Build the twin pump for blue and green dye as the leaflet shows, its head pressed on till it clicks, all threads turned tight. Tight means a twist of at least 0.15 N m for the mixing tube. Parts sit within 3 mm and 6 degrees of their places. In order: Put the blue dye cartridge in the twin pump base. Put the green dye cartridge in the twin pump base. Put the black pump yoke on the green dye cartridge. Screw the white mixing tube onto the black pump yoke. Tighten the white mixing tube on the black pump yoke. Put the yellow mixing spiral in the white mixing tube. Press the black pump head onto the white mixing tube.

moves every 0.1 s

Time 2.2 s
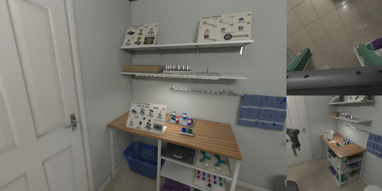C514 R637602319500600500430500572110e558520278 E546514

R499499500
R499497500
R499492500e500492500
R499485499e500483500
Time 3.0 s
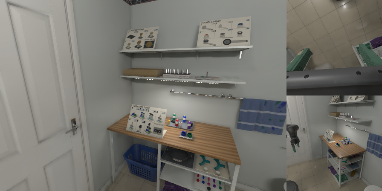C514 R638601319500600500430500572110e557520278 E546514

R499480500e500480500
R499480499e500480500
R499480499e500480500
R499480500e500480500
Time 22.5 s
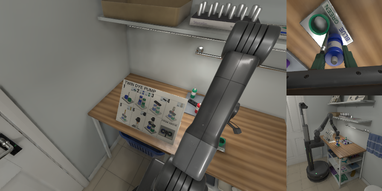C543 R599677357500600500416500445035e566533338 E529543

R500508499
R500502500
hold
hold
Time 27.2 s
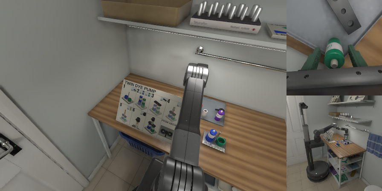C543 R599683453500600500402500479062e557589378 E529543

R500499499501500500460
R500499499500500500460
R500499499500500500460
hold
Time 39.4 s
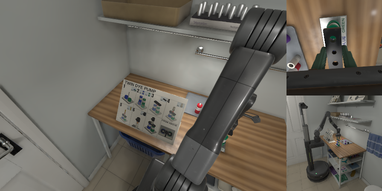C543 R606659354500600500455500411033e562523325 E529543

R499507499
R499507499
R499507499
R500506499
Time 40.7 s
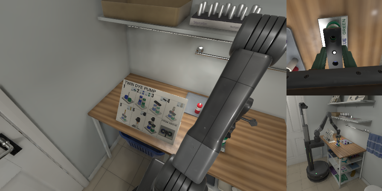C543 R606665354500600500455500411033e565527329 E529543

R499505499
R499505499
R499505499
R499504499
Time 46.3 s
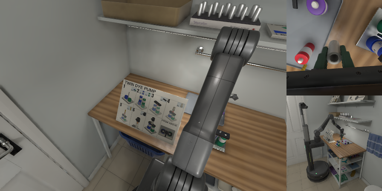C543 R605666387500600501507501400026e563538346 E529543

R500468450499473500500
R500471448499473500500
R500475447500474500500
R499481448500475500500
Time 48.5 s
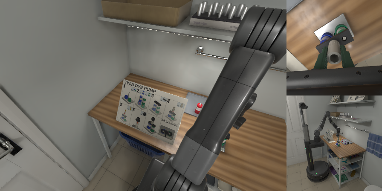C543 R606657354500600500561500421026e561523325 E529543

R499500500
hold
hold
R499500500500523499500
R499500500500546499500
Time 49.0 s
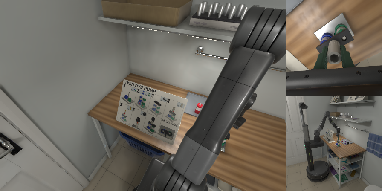C543 R606657354500600500558500418026e561523325 E529543

R499500500500555500500
R499500500500556499500
R499500500500555499500
R499500499500555500500
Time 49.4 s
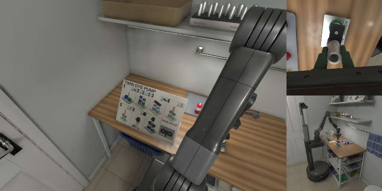C543 R606658354500600500470500404026e561523325 E529543

R499500499500555500500
R499500499500555500500
R499500499500555500500
R499500499500555500500
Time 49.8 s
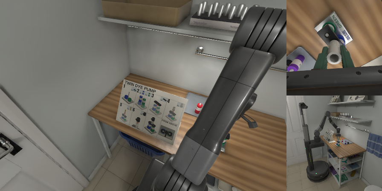C543 R606658354500600500410500457026e561523324 E529543

R499500499500555500500
R499500499500556500500
R499500499500556500500
R499500499500555500500
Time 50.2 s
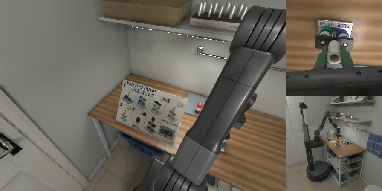C543 R606658354500600500408500538026e561523324 E529543

R499500499500555500500
R499500499500555501500
R499500499500555501500
R499500499500555500500
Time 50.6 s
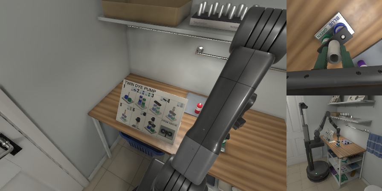C543 R606658354500600500465500594026e562523325 E529543

R498500499500555500500
R498500499500555500500
R498500499500555500500
R499500499500555500500
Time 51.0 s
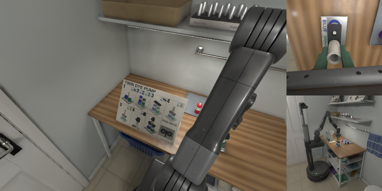C543 R606658354500600500546500589026e561523325 E529543

R499500499500555500500
R499500500501555500500
R499500500501555500500
R499500500500555500500
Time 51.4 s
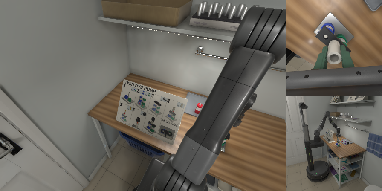C543 R606658354500600500596500527026e562523325 E529543

R499500500500556500500
R499500500501552500500
R499500500500532500500
R499500500500511500500
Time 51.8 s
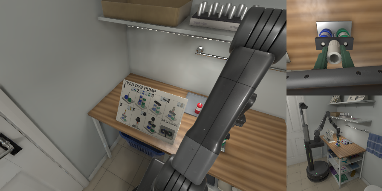C543 R606658354500600500591500459026e562523325 E529543

hold
hold
R499500500500500500510
R499500500500500500508
hold
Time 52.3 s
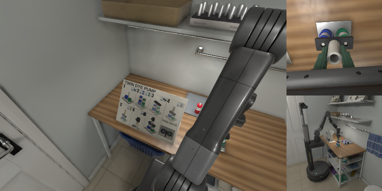C543 R606658354500600500591500458036e562523325 E529543

hold
R499500499500487500500
R499499499501465500500
R499499499501449500500
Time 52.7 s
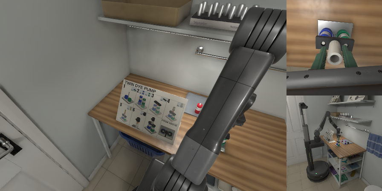C543 R606658354500600500598500481034e562523325 E529543

R499499499500444500500
R499500499500443500500
R500499499500443500500
R500499499500443500500
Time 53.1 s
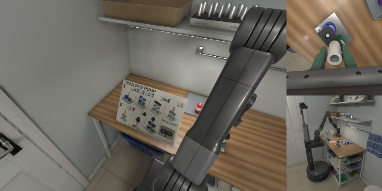C543 R606658354500600500579500561034e562523325 E529543

R499499500500443500500
R499499500500443500500
R499499499500443500500
R499499499500444500500
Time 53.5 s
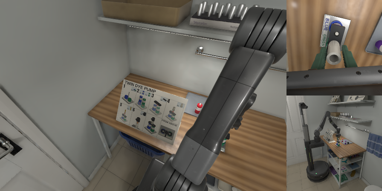C543 R606658354500600500505500600034e562523325 E529543

R499500499500444500500
R499500499500443500500
R499499499500443500500
R500499499500443500500
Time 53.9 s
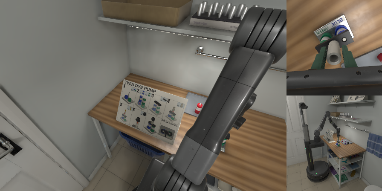C543 R606658354500600500436500577034e561523325 E529543

R499499499500443500500
R499499499500443500500
R499499500500443500500
R500499500500444500500
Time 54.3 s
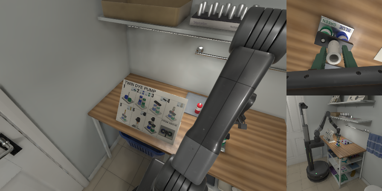C543 R606658354500600500400500492034e561523325 E529543

R499500499500444500500
R499500499500443500500
R499499499500443500500
R499499499500443500500
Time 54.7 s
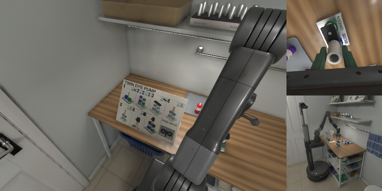C543 R606658354500600500440500420034e561523325 E529543

R499499499500443500500
R500499499500456500478
R500499500501479500500
hold
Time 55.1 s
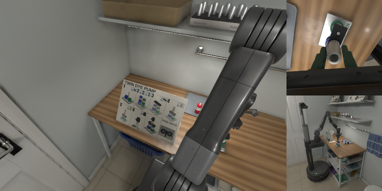C543 R606658354500600500498500400034e562523325 E529543

R499499499500500500500
hold
hold
R499499499500513500500
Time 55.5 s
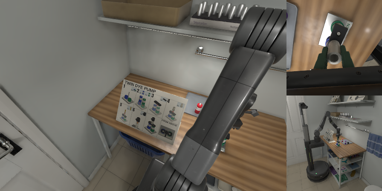C543 R606658354500600500498500400026e561523325 E529543

R499499499500535500500
R499499499500551500500
R499500499500556500500
R499500499500557500500
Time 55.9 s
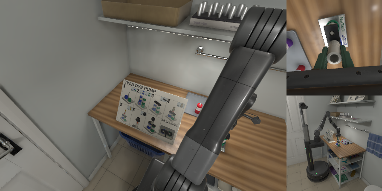C543 R606658354500600500437500423026e561523325 E529543

R499500499500557500500
R499500499500557500500
R499499499500557500500
R499499499500557501500
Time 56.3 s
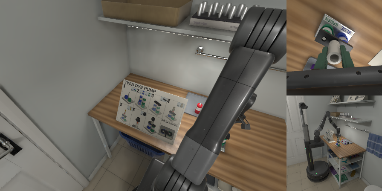C543 R606658354500600500400500497026e561523325 E529543

R499499499500557501500
R499499499500557500500
R499499499500557500500
R499499499500556500500
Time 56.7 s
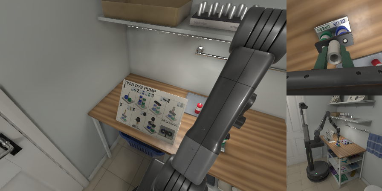C543 R606658354500600500432500574026e561523325 E529543

R499499499500556500500
R499499500500557500500
R499500500500557500500
R499500500501557500500
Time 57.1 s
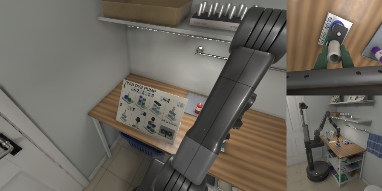C543 R606658354500600500510500599026e562523325 E529543

R499500499501557500500
R499499500500557500500
R499499500500557500500
R499499499501557500500
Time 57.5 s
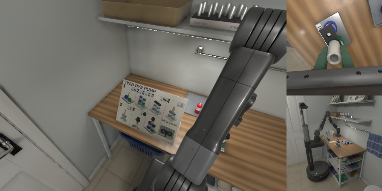C543 R606658354500600500575500566026e562523325 E529543

R499499500500557500500
R499499500500557500500
R499499499500557499500
R499499500500544500500
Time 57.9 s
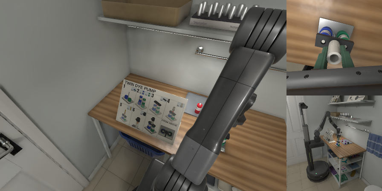C543 R606658354500600500599500486026e562523325 E529543

R499499499500521500500
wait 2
R499499500500500500510
R499499500500500500509
hold
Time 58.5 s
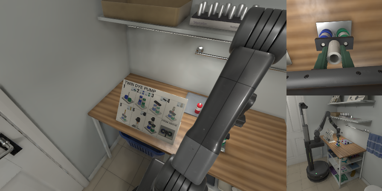C543 R606658354500600500591500458026e562523325 E529543

hold
hold
hold
R499500499500496499500
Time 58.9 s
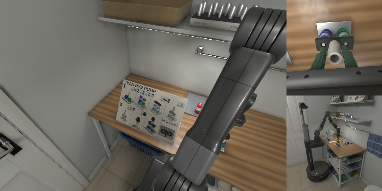C543 R606658354500600500591500459035e562523325 E529543

R499500499500476499500
R499499499500455500500
R499499499500446500500
R499499499500444500500
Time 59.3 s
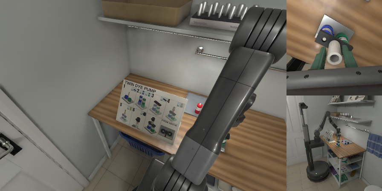C543 R606658354500600500597500523035e561523325 E529543

R499499499500443500500
R500499499500443500500
R500500499500443500500
R499500499500443500500
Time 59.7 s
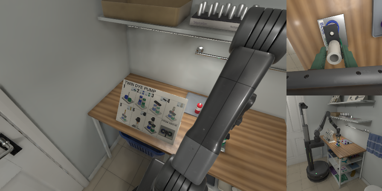C543 R606658354500600500547500589035e562523325 E529543

R499499499500443500500
R499499499500443500500
R499499500500444500500
R499500500500444500500
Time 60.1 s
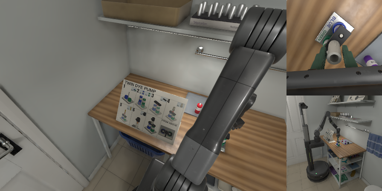C543 R606658354500600500474500597035e562523325 E529543

R499500499500443500500
R499499499500443500500
R499499499500443500500
R499499499500443500500
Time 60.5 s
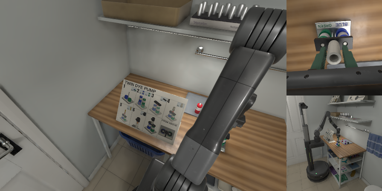C543 R606658354500600500406499534035e562523325 E529543

R500499499500443500500
R500499499500443499500
R499500499500443499500
R499499500500444500500
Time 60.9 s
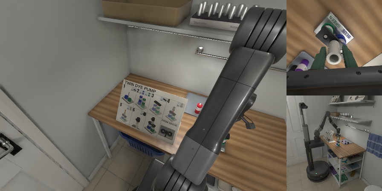C543 R606658354500600500413500451035e562523325 E529543

R499499500500444500500
R499500499500443500500
R499500499500443500500
R499499499500447500478
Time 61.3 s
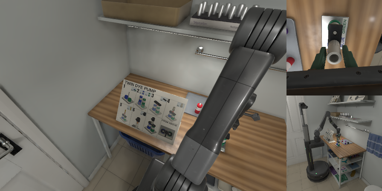C543 R606658354500600500478500402035e562523325 E529543

R499499499500467500500
R499499499500488500500
hold
R500499500501504499500
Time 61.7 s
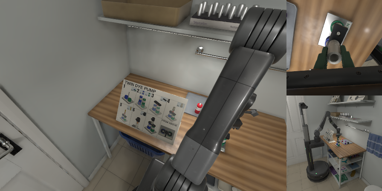C543 R606658354500600500498500400027e562523325 E529543

R500499500501524499500
R500499499500545500500
R499499499500555500500
R499499499500557500500
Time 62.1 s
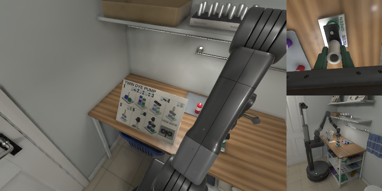C543 R606658354500600500437500422027e562523325 E529543

R499499499500557500500
R499499499500557500500
R499499499500557500500
R499499499500557500500
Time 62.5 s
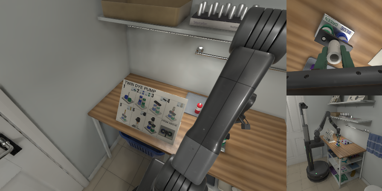C543 R606658354500600500400500497027e562523325 E529543

R499499499500557500500
R499499499500557500500
R499499499500557500500
R498499499500557500500
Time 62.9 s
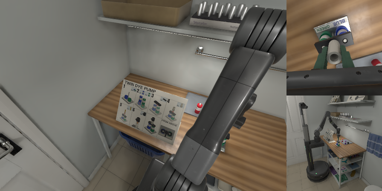C543 R606658354500600500432500574027e562523325 E529543

R498499499500556500500
R498499499500556500500
R498499499500557500500
R498499499500557500500
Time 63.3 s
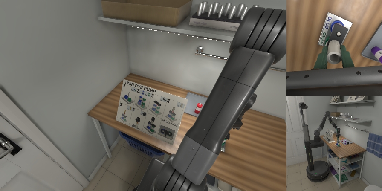C543 R606658354500600500511500599027e562523325 E529543

R498499499500557500500
R498499500500557500500
R498499500500557500500
R498499500500557500500
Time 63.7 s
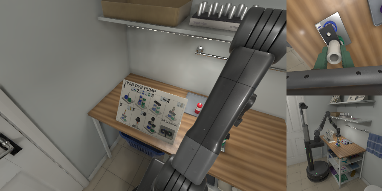C543 R606658354500600500582500557027e562523325 E529543

R498499500500557500500
R498499500500557500500
R499499500500557500500
R499499500500553500500
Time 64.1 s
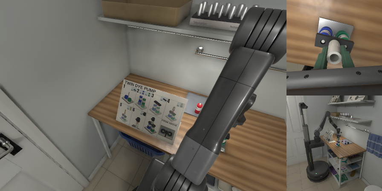C543 R606658354500600500597500476027e562523325 E529543

R499499500500533500500
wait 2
R499499500500500500500
hold
R499499500500500500510
R499499500500500500508
